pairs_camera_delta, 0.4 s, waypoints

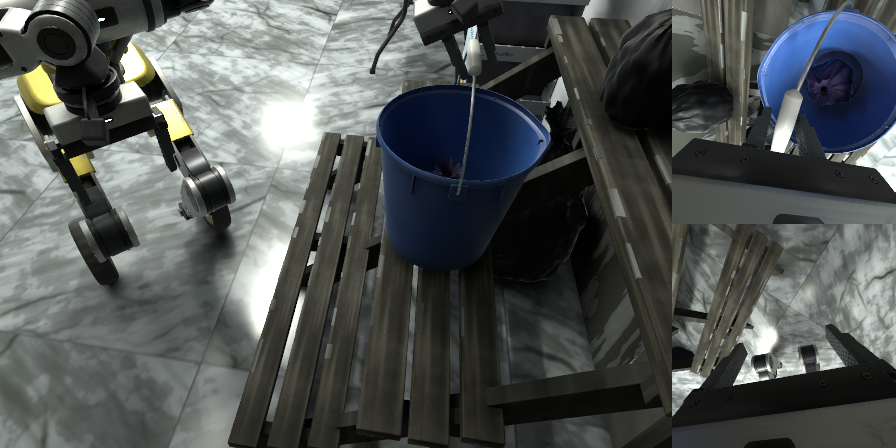R -288 -64 650, 0 68 73, -82 43 -39, 110. L 213 -240 708, 49 59 64, -87 22 45, 34. Camera 942, 0 -68 -73

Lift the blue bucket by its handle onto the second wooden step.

R: position x=+0 y=+0 z=+0 | L: position x=-8 y=+0 z=+1 rotation rx=+0.1 ry=-0.2 rz=+0.0
